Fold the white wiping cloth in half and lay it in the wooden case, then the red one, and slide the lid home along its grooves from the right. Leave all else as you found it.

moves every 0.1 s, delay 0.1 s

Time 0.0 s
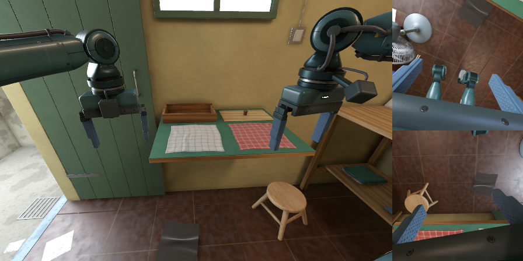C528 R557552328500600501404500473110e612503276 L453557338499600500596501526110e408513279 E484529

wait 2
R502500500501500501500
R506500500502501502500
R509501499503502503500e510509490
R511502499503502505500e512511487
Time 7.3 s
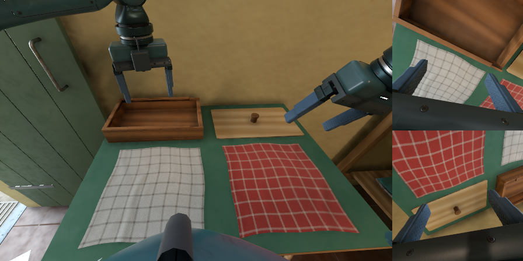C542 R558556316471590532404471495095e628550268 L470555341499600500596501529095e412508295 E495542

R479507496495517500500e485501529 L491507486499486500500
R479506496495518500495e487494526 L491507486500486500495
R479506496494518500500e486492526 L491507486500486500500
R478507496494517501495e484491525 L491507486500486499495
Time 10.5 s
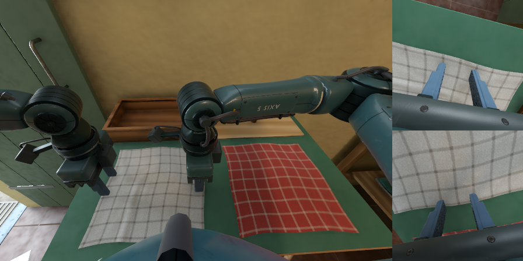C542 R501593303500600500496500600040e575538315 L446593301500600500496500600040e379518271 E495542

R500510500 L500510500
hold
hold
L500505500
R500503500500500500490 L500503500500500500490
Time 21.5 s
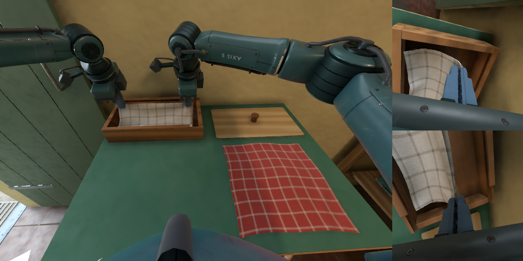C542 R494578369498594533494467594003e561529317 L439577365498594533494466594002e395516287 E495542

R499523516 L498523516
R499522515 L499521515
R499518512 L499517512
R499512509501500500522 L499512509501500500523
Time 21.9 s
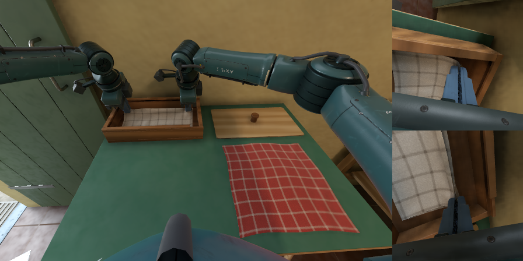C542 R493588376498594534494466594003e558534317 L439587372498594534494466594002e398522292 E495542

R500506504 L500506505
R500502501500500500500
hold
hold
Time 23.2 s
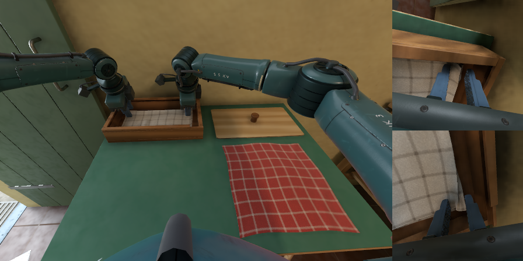C542 R493591378498594534494466594025e556536318 L438590374498594534494466594025e399524293 E495542

R501487498 L500487498
R501474495 L500474495499500500500e499485495
R501464488499500500500 L501464488498500500500e498480493
R503462482497500500500 L504463481497500500500e496480490
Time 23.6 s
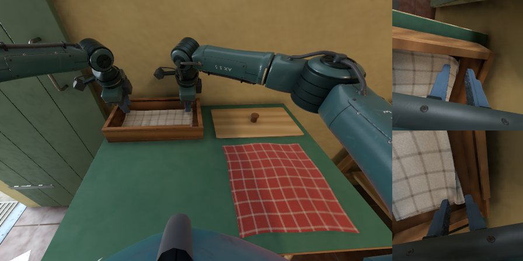C542 R493584376498594534494466594025e557534317 L438583373498594534494466594025e399521292 E495542

R510464474495500499500 L509464474495500500500e496481489
R517469468494500499503 L517470469494500499503e499482491
R529482467494500499500 L529483468494500499500
R538495469495500500500 L538496469494500500500
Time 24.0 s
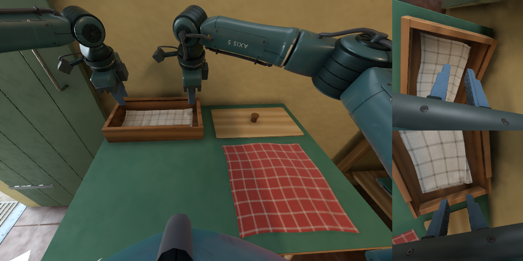C542 R498569365498596528494472596028e564525316 L443568361499596527493473596028e397512287 E495542

R543504470495501500500 L543503471495501500500
R544506470495501499500 L543505472496501500500
R544506470495501499500e544502484 L543506471496501500500
R544507471495501499504e543502481 L543506471495501500504
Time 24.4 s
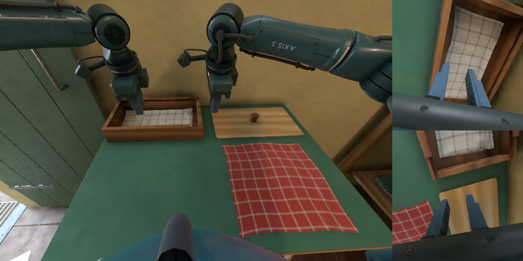C542 R516570351499598521494479598028e583526312 L461569348498598521495479598028e402509289 E495542

R544507470495501500500 L543506472495501499500
R544507470496501500506 L543506472496501499500e525493509
R544507470496501499500 L543506472496501499500
R544507470495501499500 L543505471496501500503
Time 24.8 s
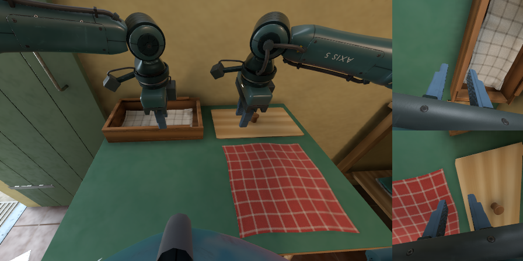C542 R534573338499599516496484599034e601528302 L480572336499599515496485599032e412507294 E495542

R543506470495501499500 L543506472496501500500
R544506470495501499503 L544505472496501499500
R544507470495501500500 L543505472496501499500e535496506
R543507470495501500500 L543505472496501499503e542483498
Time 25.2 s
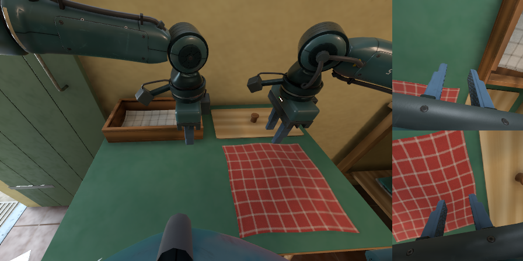C542 R553575325499600509497491600037e617531288 L498574323500600509497491600035e425505298 E495542

R543506470496501499500 L543505472496500500500e548474490
R543505470496501499503 L543505472496500500500e549476487
R543505470495501499500 L543505472496501499500e547483486
R540505472495500500500 L540505474496501499500e542489487
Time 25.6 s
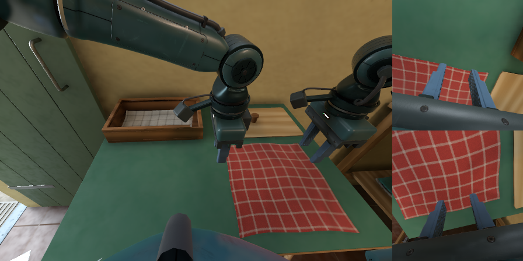C542 R571578312500600503498497600040e628536268 L516577311499600503498497600038e445497295 E495542

R525504482 L525503483e525495492
hold
hold
hold
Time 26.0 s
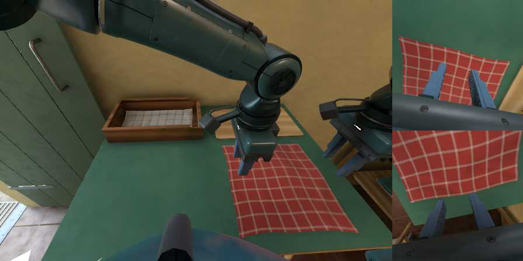C542 R580579306499600500498500600040e632538254 L525578305500600500498500600038e457494291 E495542

R502516502500499499500 L501516499500499500500e508499497
R502531503500498499500 L502531498500498500500e518499494
R503536503500497500500 L502536497500497500500e521501494
R502531503 L501531498e518503496
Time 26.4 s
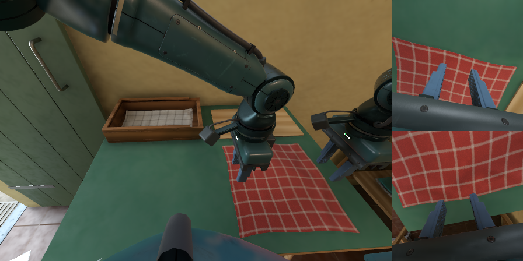C542 R580587306500600500496500600040e632539254 L525586304500600500496500600038e461494290 E495542

R501524502500499500500 L500524499e513504498
R500516501 L500516500
R500508500 L500508500
L500502500500499500500
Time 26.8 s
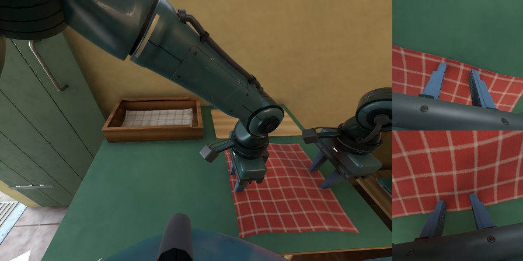C542 R581596307500600500494500600040e633540253 L526596304500600500495500600038e467496289 E495542

R500503500500500500500
L500501500500500500503
L500501500500500500503
L501502500500500500497
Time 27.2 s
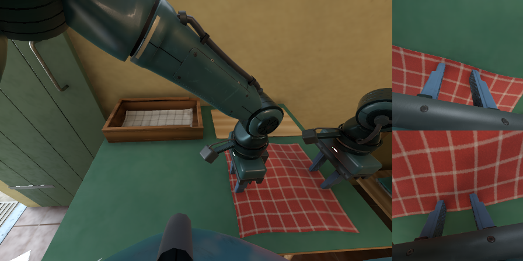C542 R581596307501600500494500600040e633540253 L526596304500600500494500600041e467496289 E495542

R500503500500500500490 L501503500500500500490
R500503500500500500490 L500503500500500500490
R500503500499500500490 L500503501500500500490
R500503501500500500490 L500503501500500500490
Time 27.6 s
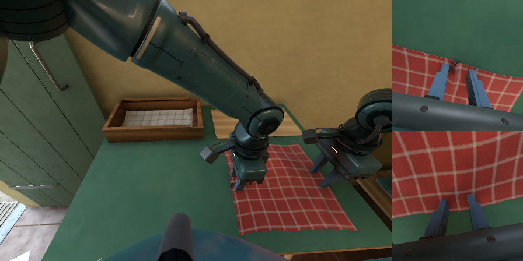C542 R581596307501600500494500600031e633540253 L526596304500600500494500600025e467496289 E495542

R500503500500500500490 L500503501500500500490
R500503499500500501490 L500503501500500500490
R500503500499500501490 L500503501500500500493
R500503501500500500493 L500503501500500500494
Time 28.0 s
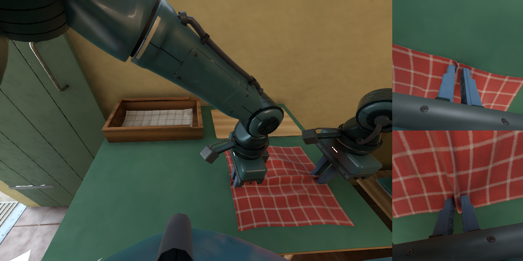C542 R581596307500600500494500600012e633540253 L526596304500600499494501600008e467496289 E495542

R501503501500500500494
hold
hold
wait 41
R500489500 L499488502
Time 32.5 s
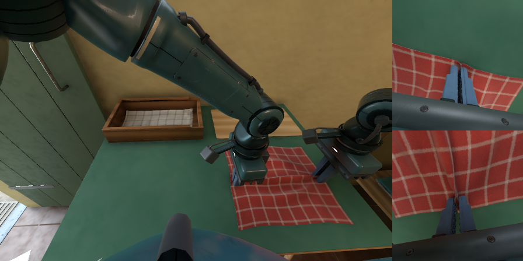C542 R581596307500600500494500600008e633540253 L526596303500600499494501600003e467496290 E495542

R500473501 L499472503
R500456502 L500456503
R499448503 L499449504e486480488
R492447506 L493447506501500500500
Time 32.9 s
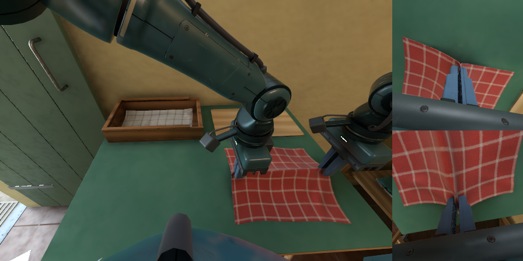C542 R581585308500600500494500600007e632539254 L526585304500600500494500600003e463492287 E495542

R484451508501500500500 L484451508
R469464512502500500500e487482537 L469464512502500500500
R455479515503500500500 L455479514503500501500
R448491516503499499500 L448491515503500501500e458489492
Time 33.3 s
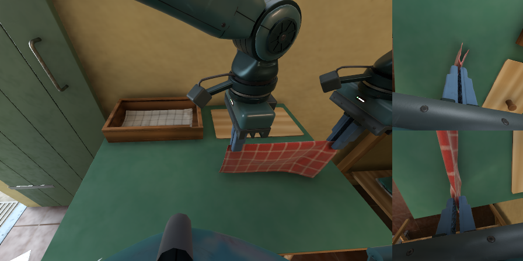C542 R574566311500600502495498600007e629534266 L519565308500600502494498600003e452484283 E495542

R446497516504499500500 L446497516503500501500e457492491
R446499516504500501500 L446499516504500501500e457496490
R445498516504500501500 L446498515504500500500e457498489
R445498516504500501500 L446498515504499500500e458500487
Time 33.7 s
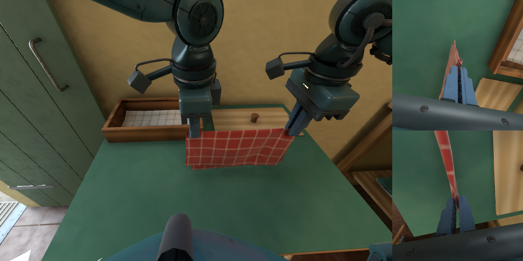C542 R551563318500600507494493600007e617527286 L496562315500600507494493600003e433480279 E495542

R446498516504500501500 L445498515504499501500e460502487
R446499515504500501500 L446498515504500501500e461505486
R445499515504499501500 L446498515504500501500e462507485
R445499516504499501500 L445499515503500501500e459514487
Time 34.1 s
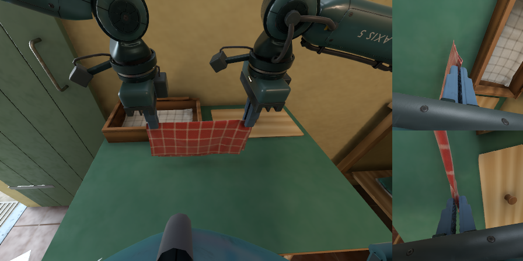C542 R528562325500599512494488599007e599521302 L473561322500599513494487599003e415481273 E495542

R446498516505500501500 L446498515503500501500e453525491
R446498516505500501500 L446499515504499501500e453531491
R449498515 L449499514504499501500e459532490
R468499509502500500500 L468499509e476521493
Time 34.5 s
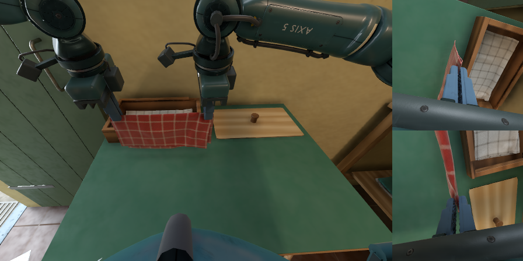C542 R505561332499598519493481598007e578518311 L450561328499598519493481598003e395491268 E495542

R489500504 L489500503
R501500502501500501500
hold
hold
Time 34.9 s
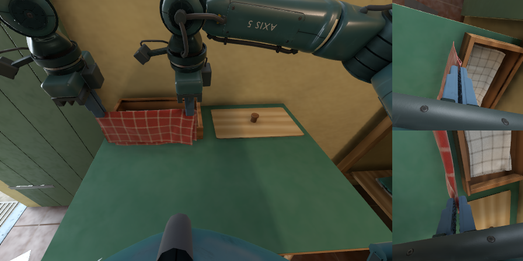C542 R496561335500598520493480598007e570517313 L441560331499598521493479598003e389496267 E495542

L500500500
hold
hold
hold
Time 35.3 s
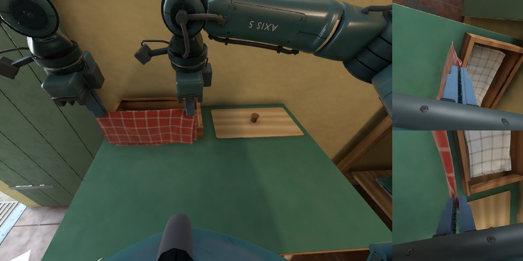C542 R496561335499598521493479598007e570517313 L441560331499598521493479598003e389496267 E495542

hold
hold
hold
hold
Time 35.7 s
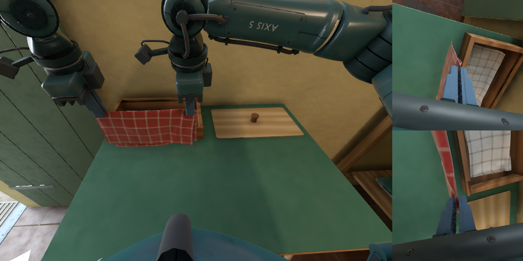C542 R496561335499598521493479598007e570517313 L441560331499598521493479598003e389496267 E495542

hold
hold
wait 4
R499505516502500500500 L498506516502500500500
R498511531504500501500 L497511532504500501500
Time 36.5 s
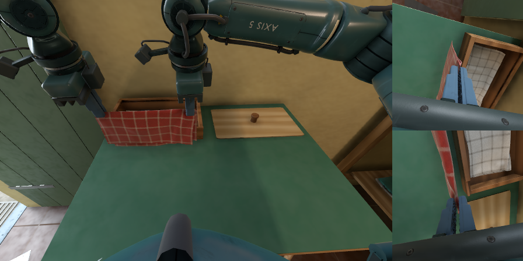C542 R496561335499598521493479598007e570517313 L441560331499598521493479598003e389496267 E495542

R497515538505499501500 L497515539505500501500
R496513538505499501500 L497514537506500500500e505515521
R496512537505500501500 L496513537506500500500e505516520
R497514537505500501500 L496514537505500501500
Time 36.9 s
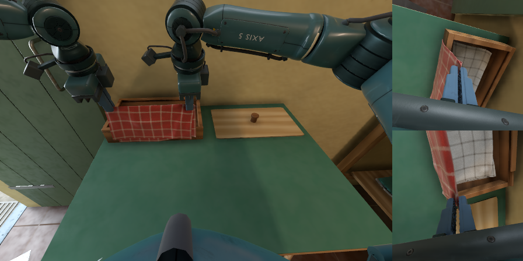C542 R495566349498596527493473596007e568520314 L440565345498596527494473596003e392500275 E495542

R497516535505500501500 L498516534505500501500
R497517531504500501500 L498517531504500500500
R497519526503499501500 L497520526503500500500
R498521522 L498521522
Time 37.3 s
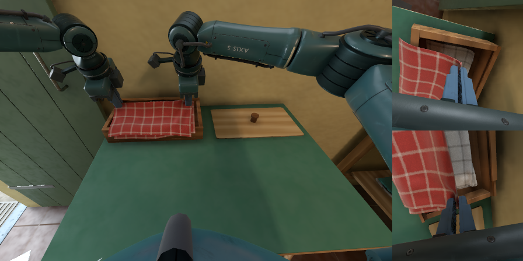C542 R494573364497594533493467594007e564525316 L439572360498594533493467594003e396506283 E495542

R498522518501500500500 L498522518
R498522517 L498522517
R498522516 L498522516e510510512
R499521515 L499520514
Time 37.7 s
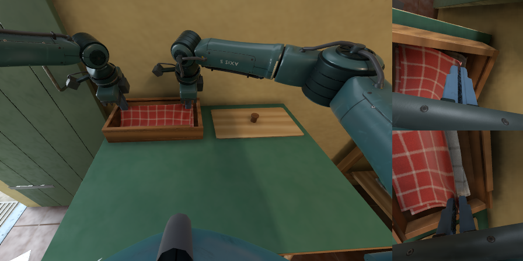C542 R494582373497594534493465594007e560530317 L439582369498594534494466594003e400512289 E495542

R499516512 L499516511
R499511508500500500518 L499512509501500500522
R499506504 L500506505
hold
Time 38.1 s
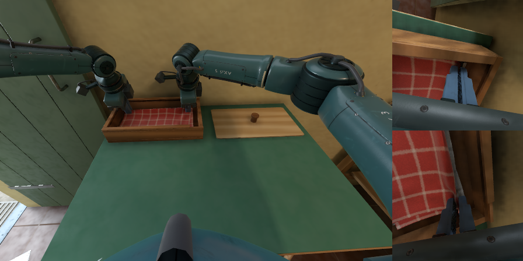C542 R493589378497594534493465594008e557534317 L438589374498594534493466594003e403516293 E495542

hold
hold
hold
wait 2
R500488498 L500488498
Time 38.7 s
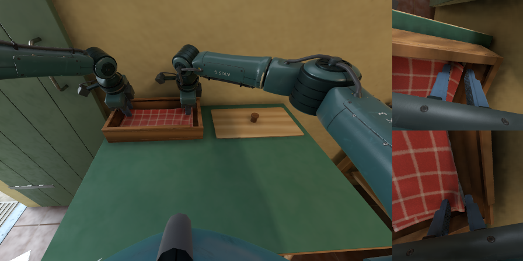C542 R493590378497594535493465594025e557535318 L438589374498594534494465594025e403516293 E495542

R502477496499500501500 L500477493499500500500
R507474493497499504500 L500472482497500500500
R512479492494498507500 L499476472495500500500
R516482493491498510500 L498479465494500499500e486483481
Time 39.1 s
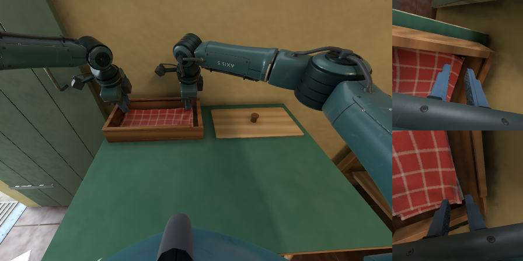C542 R494582377495594533493467594025e560532317 L438581370498594533494467594025e401512290 E495542

R517485493489498512500 L498482460493500499500
R518487492489497513500 L498484458492500499500
R519488492489497512500 L499484459492500499500
R519487492489497512500 L498483459492500500500
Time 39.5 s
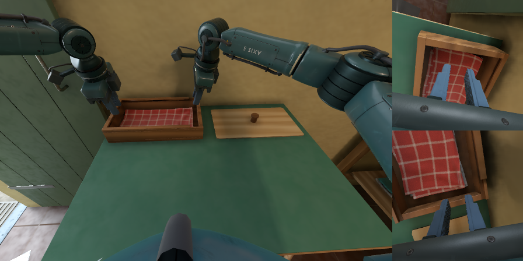C542 R501575373478596519495480598025e571532316 L437573354499597524493476597025e394506281 E495542

R519487493489497512500 L498483458491500500500e489490480
R519486493489498512500 L498484458491500499500e489491479
R517487493490498512500 L498485461492500499500
R511492495494498508500 L499490475
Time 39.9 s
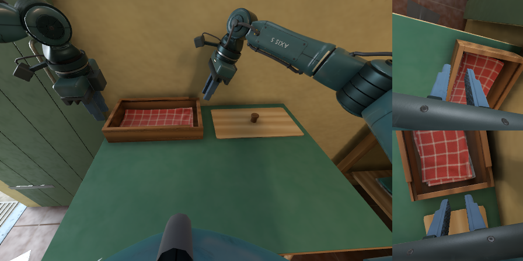C542 R510570370460592502493494600025e580535314 L436566337499599513493487599025e388503272 E495542

hold
hold
hold
hold
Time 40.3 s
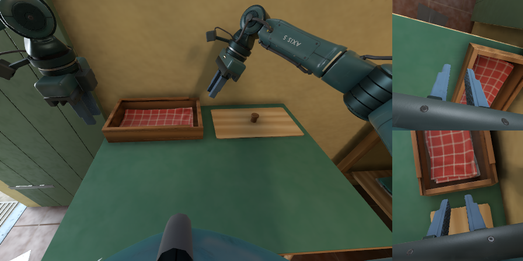C542 R512568369454589497492499600025e583536313 L436563330499600509493491599025e386502269 E495542

hold
R522508500500501499507
R544515500500502499514
R555518500499502500500
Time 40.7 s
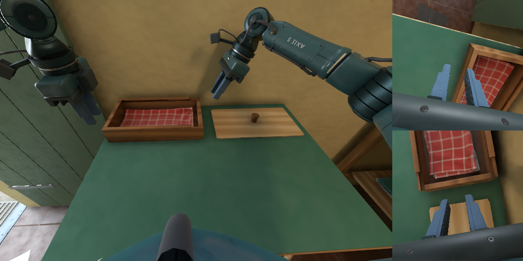C542 R519570369455589497493499600031e585536312 L436563330500600509493491599025e387502269 E495542

R553516500499501500510
R552517499500501500500
R553517499500502500506
R553517499
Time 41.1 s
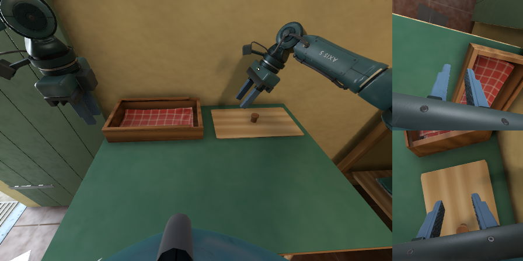C542 R542577368454589498495500600050e599541305 L436563330500600509493491599025e387502269 E495542

R549515500500501499500e519501486
R531510500500501499500
hold
R500501500
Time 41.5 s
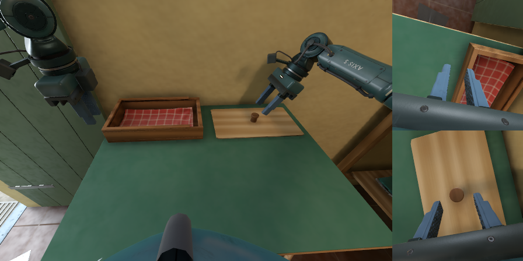C542 R558582368455589499497500600052e607542298 L436563330499600509493491599025e386502269 E495542

hold
hold
hold
R495509500
R491518499
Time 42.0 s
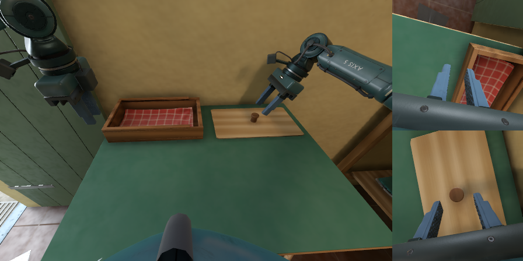C542 R558582368455589499497500600052e607542298 L436563330499600509493491599025e386502269 E495542

R490522499
R491519500500501500500
R493514500
R496509500
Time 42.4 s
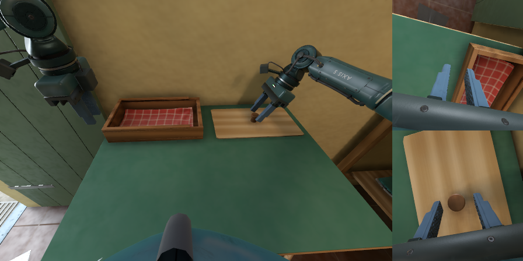C542 R554590368455589499497500600052e606546299 L436563330499600509493491599025e387502269 E495542

R498504500
hold
hold
R500499500500500500460
